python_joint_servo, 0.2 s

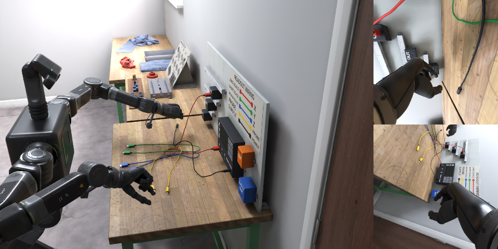R joints 79 103 -67 140 85 -40 -41, 374 -321 193, 67 -24 -70, 34 94 0, 19, tips 15 23 124, 15 71 126, 7 44 74, -10 41 66, -21 39 59. L joints 88 72 -99 100 21 -46 21, 576 477 87, 40 68 -62, -89 45 -7, 13, tips 15 -27 124, 15 -67 126, 6 -44 74, -10 -40 66, -21 -39 60. Torso joints 293. Base. Camera 363 -1252 908, 13 89 -44, 99 -16 -3
right.servo_j([1.387, 1.794, -1.161, 2.445, 1.487, -0.706, -0.713])
right.gripper.move(0.019)
right.move_thumb(0.015, 0.023, 0.124)
right.move_index(0.015, 0.071, 0.126)
right.move_middle(0.007, 0.044, 0.074)
right.move_ring(-0.010, 0.041, 0.066)
right.move_little(-0.021, 0.039, 0.059)
left.servo_j([1.540, 1.249, -1.735, 1.753, 0.368, -0.804, 0.363])
left.gripper.move(0.013)
left.move_thumb(0.015, -0.027, 0.124)
left.move_index(0.015, -0.067, 0.126)
left.move_middle(0.006, -0.044, 0.074)
left.move_ring(-0.010, -0.040, 0.066)
left.move_little(-0.021, -0.039, 0.060)
torso.move(0.293)
base.move(0.000, 0.000, 0.000)

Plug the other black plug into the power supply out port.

right.move_thumb(0.016, 0.024, 0.124)
right.move_middle(0.007, 0.043, 0.073)
left.servo_j([1.509, 1.155, -1.716, 1.598, 0.350, -0.870, 0.434])
left.move_index(0.015, -0.066, 0.126)
left.move_little(-0.022, -0.039, 0.059)
